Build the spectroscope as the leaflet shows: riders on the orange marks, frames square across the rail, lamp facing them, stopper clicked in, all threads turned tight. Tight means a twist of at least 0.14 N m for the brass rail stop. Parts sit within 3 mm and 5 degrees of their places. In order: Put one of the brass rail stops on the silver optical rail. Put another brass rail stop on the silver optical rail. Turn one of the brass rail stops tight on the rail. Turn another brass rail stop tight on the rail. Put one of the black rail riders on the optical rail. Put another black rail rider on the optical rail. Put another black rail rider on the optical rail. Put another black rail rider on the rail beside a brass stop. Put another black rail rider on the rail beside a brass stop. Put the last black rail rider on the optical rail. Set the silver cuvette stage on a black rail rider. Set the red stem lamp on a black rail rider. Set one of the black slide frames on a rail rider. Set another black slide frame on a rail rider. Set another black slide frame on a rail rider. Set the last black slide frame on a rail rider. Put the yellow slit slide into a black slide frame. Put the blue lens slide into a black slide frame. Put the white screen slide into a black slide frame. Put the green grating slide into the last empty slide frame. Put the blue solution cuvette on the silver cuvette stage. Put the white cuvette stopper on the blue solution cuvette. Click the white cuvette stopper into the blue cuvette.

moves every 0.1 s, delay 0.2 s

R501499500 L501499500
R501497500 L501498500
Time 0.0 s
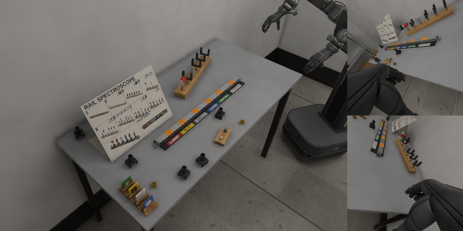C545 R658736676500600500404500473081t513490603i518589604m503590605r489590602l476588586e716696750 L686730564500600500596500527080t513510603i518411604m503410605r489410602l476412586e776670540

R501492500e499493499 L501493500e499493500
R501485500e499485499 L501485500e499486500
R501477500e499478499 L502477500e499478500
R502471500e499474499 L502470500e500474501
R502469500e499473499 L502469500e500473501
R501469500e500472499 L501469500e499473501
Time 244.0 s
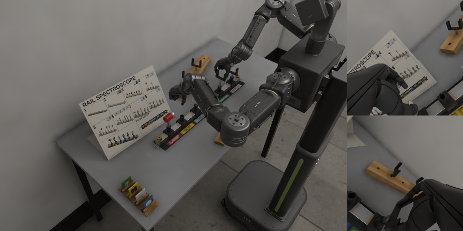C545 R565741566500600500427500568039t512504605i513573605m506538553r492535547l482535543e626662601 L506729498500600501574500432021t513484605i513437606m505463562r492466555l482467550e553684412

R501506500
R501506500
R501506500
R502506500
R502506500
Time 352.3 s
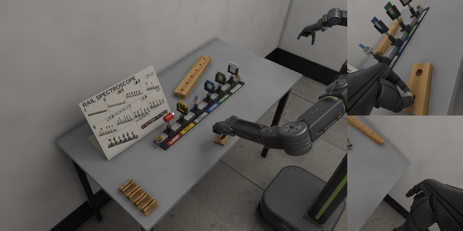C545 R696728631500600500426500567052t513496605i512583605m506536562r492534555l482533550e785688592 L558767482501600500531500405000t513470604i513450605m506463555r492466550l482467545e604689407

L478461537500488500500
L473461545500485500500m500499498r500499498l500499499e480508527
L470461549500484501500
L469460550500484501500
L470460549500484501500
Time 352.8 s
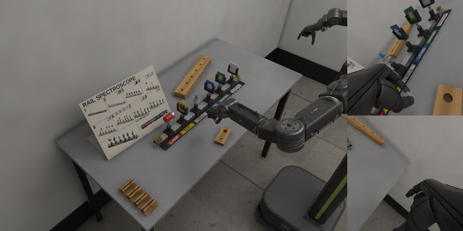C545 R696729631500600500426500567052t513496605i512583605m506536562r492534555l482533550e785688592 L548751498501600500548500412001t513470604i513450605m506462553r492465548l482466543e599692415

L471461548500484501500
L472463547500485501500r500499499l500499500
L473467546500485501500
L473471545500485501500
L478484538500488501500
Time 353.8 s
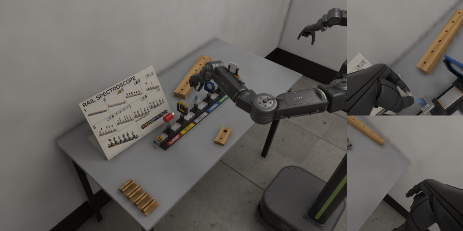C545 R696729631500600500426500567052t513496605i512583605m506536562r492534555l482533550e785688592 L530736528501600500573499432001t513470604i513450605m506462553r492464547l482465543e587695448

L501500499500500501500
hold
hold
hold
L500501497501500500500
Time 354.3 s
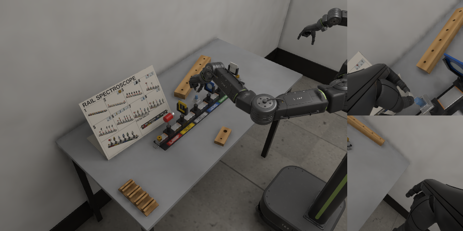C545 R696729631500600500426500567052t513496605i512583605m506536562r492534555l482533550e785688592 L530736528500600500573500432001t513470604i513450605m506462553r492464547l482465543e587695448

L500502496502500500500
L500503496
L500504498
L501505499501500500500
L501505499
L501505499
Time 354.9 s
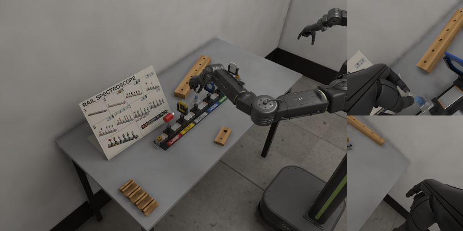C545 R696729631500600500426500567052t513496605i512583605m506536562r492534555l482533550e785688592 L530738527500600502573501432001t513470604i513450605m506462553r492464547l482465543e587696446

L501504499
hold
hold
hold
Lt501495498i501506498
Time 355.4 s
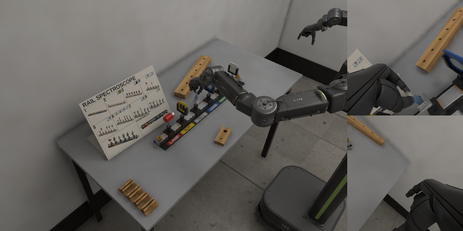C545 R696729631500600500426500567052t513496605i512583605m506536562r492534555l482533550e785688592 L530740527500600502573502432001t513470604i513450605m506462553r492464547l482465543e587696446

Lt500501500i500501500
Li500499500
Lt500501500i500498500
L500496499t500502500i500497500
L500491499t500503500i500497500e499493501
L500487499499500500500t500507500i499494500m500502503r500500502l500502502
L501487499498500500500i499496500m500501503r500501503l500501502
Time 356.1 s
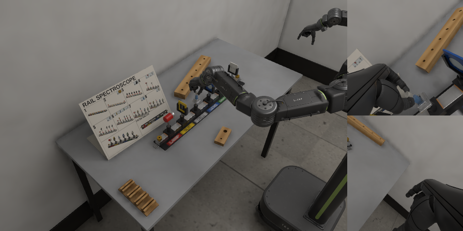C545 R696729631500600500426500567052t513496605i512583605m506536562r492534555l482533550e785688592 L530739527500600502573502432006t513473604i513447605m506462553r492464547l482465543e587696446

L501491500m500501507r500502506l501502505
L501495500i500499500l500500503
L500498499m499500503l500500502
Lm499500502r500500502l500500501
Lm500500502r500500502l500500501
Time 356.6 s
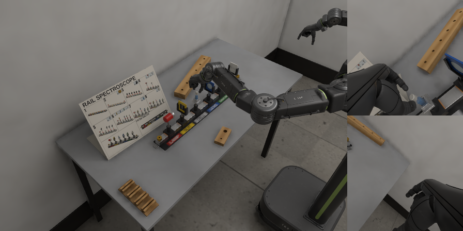C545 R696729631500600500426500567052t513496605i512583605m506536562r492534555l482533550e785688592 L530736527500600500573500432013t513479604i512442605m506464560r492466553l482466547e587694447

Lm500500502l500500501
Lm500500502r500500502l500500501
Lt500498500i500503500l501501502
Lt500495500i500505500
L500500500
L500501500t500496500i500505500
Lt500496500i501505500
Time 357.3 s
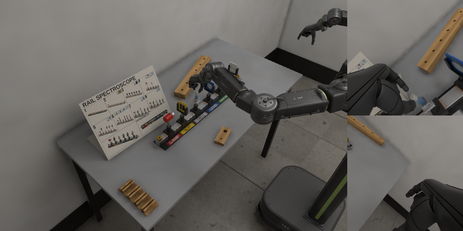C545 R696729631500600500426500567052t513496605i512583605m506536562r492534555l482533550e785688592 L529736527500600500573500432007t513475604i513446605m505464562r492466556l482467550e587694447

L500501499i501505500
Lt500496500i501505500
L500501499t500496500i500505500
Lt500496500i500505500
L500501499t500496500i501505499
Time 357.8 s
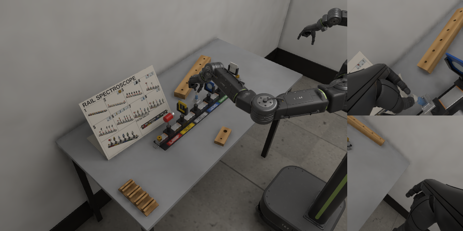C545 R696729631500600500426500567052t513496605i512583605m506536562r492534555l482533550e785688592 L529736527500600500573500432000t513470604i514453606m505464562r492466556l482467550e587694447

Lt500496500i501504499
L500502499t500496500
L501504499t500497499i500504499m500500499r500500499
L501505499t500496498i500506498m500500498r500500498l500500498
L501506499i501506498m500500497r500500497
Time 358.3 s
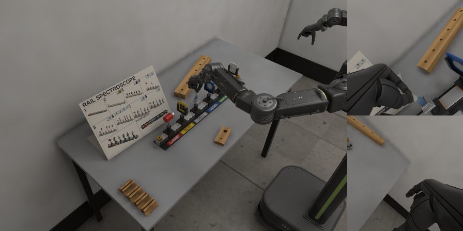C545 R696729631500600500426500567052t513496605i512583605m506536562r492534555l482533550e785688592 L529737527500600500573500432000t513466605i514456606m505464562r492466556l482467550e587694447

L500508499t501496499l500500498
L500509499m500500498r500500498l500499498
L500511499m500500498
L500512498r500499498
L499512498
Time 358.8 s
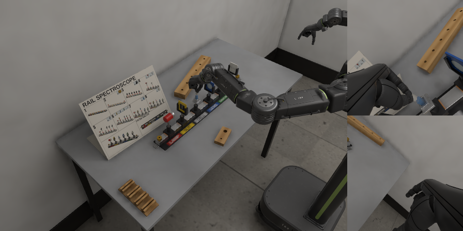C545 R697729631500600500426500567052t513496605i512583605m506536562r492534555l482533550e785688592 L529737527499600501573501432000t512466604i514457605m505464559r492466552l482467547e587695448

hold
L499511498499500499500
hold
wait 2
L499500499t500498499i500502499
L499488498t500509501i499490502m500500502r499500502l500500501
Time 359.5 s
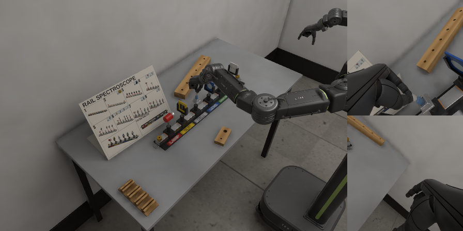C545 R697729631500600500426500567052t513496605i512583605m506536562r492534555l482533550e785688592 L529737527499600501573501432000t512466604i514457605m505464558r492465551l482466547e587695448

L503475494t500522501i498479501m500500504r500501504
L510464487t501525500i499475500m500500504r500501504l500500501
L525463472t500518499i499481498m500500502r500500502l500500501
L537469459i500490499m500500501r500500501l500500501
L545475449l500500501
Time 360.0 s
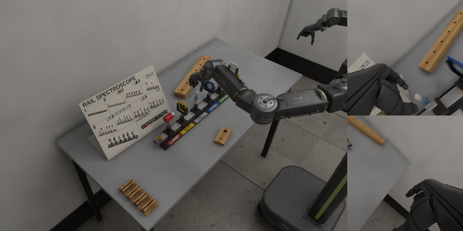C545 R696729631500600499426500567052t513496605i512583605m506536562r492534555l482533550e785688592 L532728524500600500573500432028t513489605i513433606m505464562r492466555l482466548e587691443

L548479445l500500501
L549480443
L550480444l501501501
L550480444
L550480445
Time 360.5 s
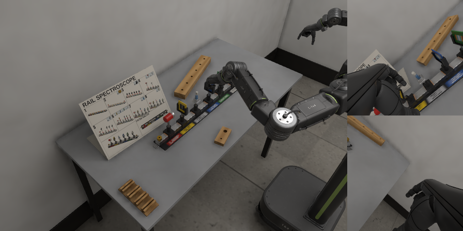C545 R696728631500600499426500567052t513496605i512583605m506536562r492534555l482533550e785688592 L551719502499600500574501432033t512492604i513430606m505464562r492466555l482467549e597686416

L545482450
L538485458e538490463
L524490473
L512495486
hold
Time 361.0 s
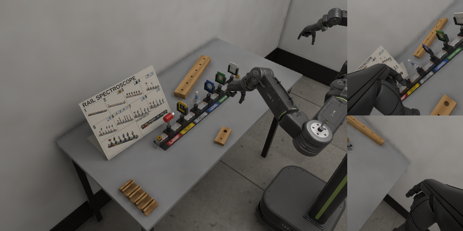C545 R696728631500600500426500567052t513496605i512583605m506536562r492534555l482533550e785688592 L569712482499600500574501432033t512492604i513430606m505464562r492466555l483467550e614680397

hold
hold
hold
hold
hold
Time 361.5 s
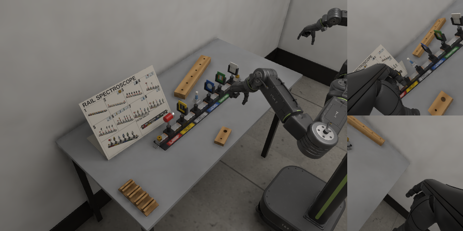C545 R696729631500600500426500567052t513496605i512583605m506536562r492534555l482533550e785688592 L569711481500600500573500432033t512492604i513430606m505464562r492466555l483467550e615680397

L501499499
hold
hold
hold
hold
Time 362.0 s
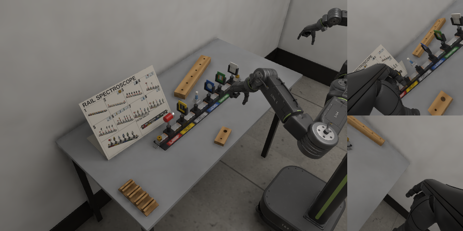C545 R696729631500600500426500567052t513496605i512583605m506536562r492534555l482533550e785688592 L569711481500600500573500432033t512492604i513430606m505464562r492466555l483467550e615680397

hold
L501500499
hold
hold
hold
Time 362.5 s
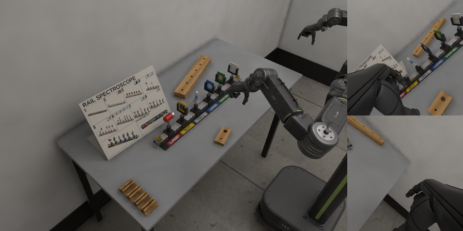C545 R696728631500600500426500567052t513496605i512583605m506536562r492534555l482533550e785688592 L570711481500600500573500432033t512492604i513430606m505464562r492467555l483467550e615680397

done
